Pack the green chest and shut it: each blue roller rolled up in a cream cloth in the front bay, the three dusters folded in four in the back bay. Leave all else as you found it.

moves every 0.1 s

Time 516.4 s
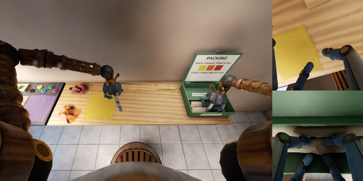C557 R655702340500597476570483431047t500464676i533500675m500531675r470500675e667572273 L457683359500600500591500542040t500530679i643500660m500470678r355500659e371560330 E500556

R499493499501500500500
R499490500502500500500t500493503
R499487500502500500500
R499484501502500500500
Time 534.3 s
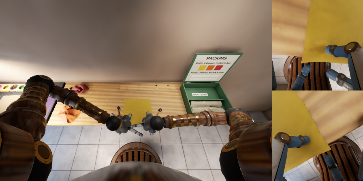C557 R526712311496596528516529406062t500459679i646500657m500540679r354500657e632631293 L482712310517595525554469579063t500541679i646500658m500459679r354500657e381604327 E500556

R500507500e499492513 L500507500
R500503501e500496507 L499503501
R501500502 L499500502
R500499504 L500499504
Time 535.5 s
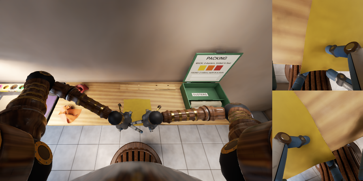C557 R526713317496597524516524404062t500459679i646500657m500540679r354500657e632627298 L482713316515597521555474580063t500541679i646500658m500459679r354500657e383600330 E500556

R500498501494500499500 L501497501495500504500
R500497501494500499500 L501496500494500504500
R500496500495500499500 L501496501494500504500
R500497500495500499500 L501497501495500503500
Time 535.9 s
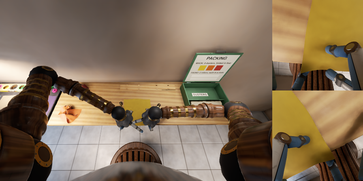C557 R527712317498599516517516403062t500459679i646500657m500541679r354500657e631626300 L482712316509599513556484581063t500541679i646500658m500459679r354500657e387596334 E500556

R499497501495500499500 L501497501496500502500
R499497501496500500500 L500497501496500503500
R499498501496500500500 L500498501496500503500
R500498502495500499500 L501498501497500502500
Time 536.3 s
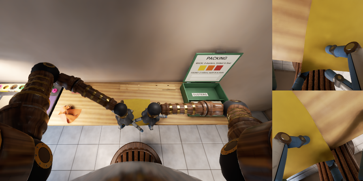C557 R526711318498600509517509402062t500459679i646500657m500541679r354500657e630626302 L482711316505600507556491582063t500541679i646500658m500459679r354500657e390593337 E500556

R500498502496500499500 L500498502497500502500
R500498502497500499500 L500498502497500502500
R500499503497500499500 L501498502497500502500e507493506
R500499503 L500498503e507491506
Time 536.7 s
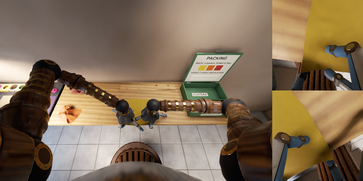C557 R526710319500600503517503401062t500459679i646500657m500541679r354500657e629625304 L483710317502600503556496583064t500541679i646500658m499458679r354500657e393591339 E500556

R500498503498500500500 L500499504499500501500e505494504
R499498503498500500500 L500499504498500501500
R499499503498500500500 L500499502498500501500
hold
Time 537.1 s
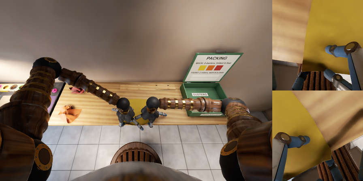C557 R526710320500600500517500401062t500459679i646500657m500541679r354500657e628625305 L482710319501600501556499583063t500541679i646500658m500459679r354500657e394588340 E500556

hold
hold
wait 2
R502500500
hold
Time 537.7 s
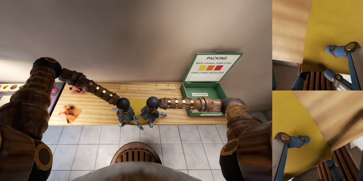C557 R527710320500600500517501401062t500459679i646500657m500541679r354500657e628625305 L482710319501600501556499583063t500541679i646500658m500459679r354500657e394588340 E500556

hold
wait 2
Rm500499500 Lm500501500
R500500498t500505498i498500502m500492497r503500503 L499500499t500495498i497500502m500508497r503500503
Rt500502500i499500500m500498500r500500501 Lt500498500i500500499m500502500r500500501
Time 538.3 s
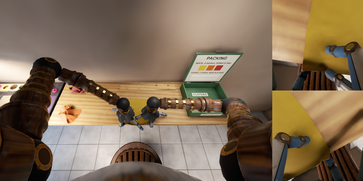C557 R527710320500600500517501401056t500461678i646500658m500537678r354500658e629624304 L482710319501600501556499583057t500539678i644500659m500463678r355500658e394588340 E500556

R500500498t500504501m500496501 L499500498t500496501i501500499m500504501
R500499498t500502501 L499499498r499500499
R500499498t500504500i503500497m500496500 L498499498t500496500m500504500
R501500498t500505500m500495500 Lt500495500m500506500
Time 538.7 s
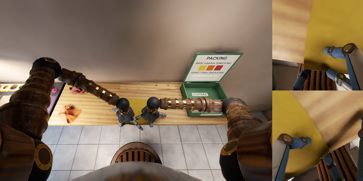C557 R527710320500600500517501401050t500465679i641500662m500534679r355500659e629624304 L482710318501600501556499583051t500535679i646500657m500465679r356500659e394588340 E500556

R501500497t500505500m500494500 L499500498t500495500m500506500
Rt500504500 L499500497t500495500m500505500
R500499498t500505500m500494500 L498500497t500495500m500506500
R500499498t500505500 L498499498t500495500
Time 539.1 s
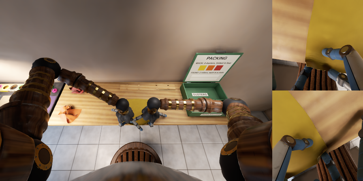C557 R527710319500600500517501401038t500471679i641500662m500528679r355500659e629624304 L481710318501600501556499583038t500529679i646500657m500472679r356500660e393588340 E500556

R501500497t500505500m500494500 Lt500495498i498500502m500508497r499500499
R501500497t500505500 L499499498t500489495i494500505m500517492r502500502
Rt500504498i504500497m500492497r500500499 L499500498t500496500i501500500m500505500r498500498
R500499497t500511495i501500499m500484492r503500502 L498500497
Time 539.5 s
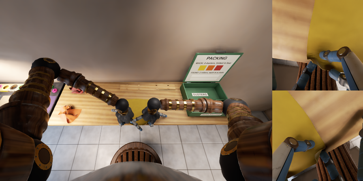C557 R528710318500600501517501401024t500477678i642500661m500521678r357500660e629624304 L481710317501600501556499583019t500521677i644500659m500482676r357500661e393588340 E500556

Rt500504500i505500496m500495500r498500498 Lt500501503m500497504
R500499497t500501502 L498499497t500497501m500501501
R500499496t500499503m500503504 Lt500496500m500504500
R500500496t500503501m500498501 L499500498t500495500m500505500
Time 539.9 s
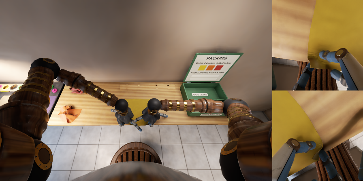C557 R528710317500600501517501401017t500481679i646500658m500518679r357500661e630624303 L480710317501600501556499583018t500519679i646500657m500482679r357500661e392588339 E500556

R500500497t500504500m500496500 L499500497t500495500m500505500
R500499497t500505500m500495500 Lt500495500m500505500
R500499497t500502499m500497498 L499499498t500498499m500503499
Rt500507496i496500503m500489494r500500499 Lt500492496i496500504m500512494r499500499
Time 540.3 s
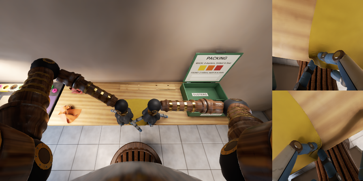C557 R528710317500600501517501401007t500486678i646500658m500512678r357500660e630624303 L480710316501600501556499583007t500514678i646500657m500487678r357500661e392589339 E500556

Rt500502500i500500499m500499500r497500497 Lt500498499i500500501m500504498r497500497
Rt500503499i499500501m500496498r497500498 Lt500494497i495500505m500509495r500500499
Rt500508495i495500504m500488492r499500499 Lt500499502i501500499m500500502r496500496
R500500498t500516490m500476484r504500503 L499500499m500501502
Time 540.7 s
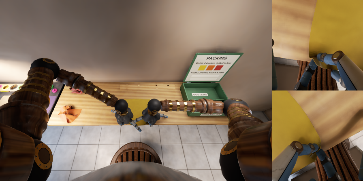C557 R528710316500600501517501401000t500490676i642500661m500508676r358500661e630624303 L480710316501600501556499583001t500511678i644500660m500491678r360500663e392589339 E500556

Rt500516490i492500506m500477484r508500506 Lt500499499m500503498r494500495
Ri492500506r508500506 Lt500489493i497500502m500517490r498500498
Ri492500506r508500506 Lt500481488i492500506m500526482r503500502
Ri492500505r508500505 Lt500480488i492500506m500527481r508500506
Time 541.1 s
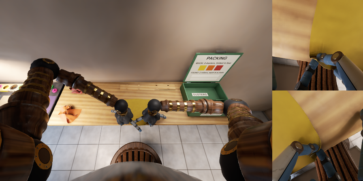C557 R528710316500600500517501401000t500490677i633500668m500508676r367500668e630625303 L480710316501600501556499583000t500510678i640500662m500492678r360500662e392589339 E500556

Ri492500505r508500505 Li492500506m500527481r508500506
Ri492500505r508500505 Li492500506r508500506
Ri492500505r508500505 Li492500505r508500505
Ri491500505r508500504 Li492500505r508500505
